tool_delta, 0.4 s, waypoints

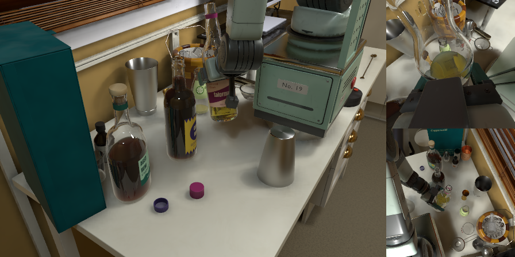R 59 365 807, -14 59 80, 96 -10 25, 78. Camera 534, -1 55 84, 100 1 0

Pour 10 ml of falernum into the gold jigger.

R491498507501506504490
